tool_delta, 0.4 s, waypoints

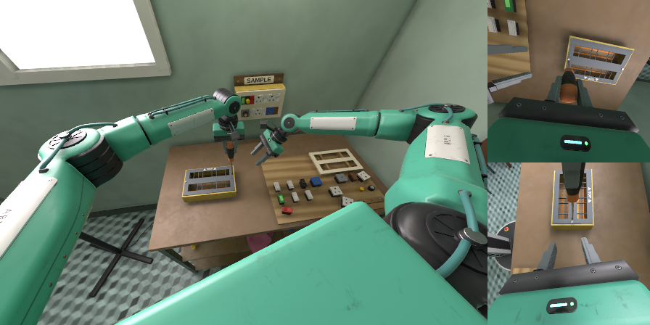R 55 525 486, -61 78 -13, -28 -6 96, 50. L -55 470 479, -1 100 0, -99 -1 -12, 28. Base. Head -24 49. Camera 714, 0 75 66, 100 0 0

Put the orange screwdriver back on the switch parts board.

R551436451509509496500 L500500498500501413472 B500500500 E501500
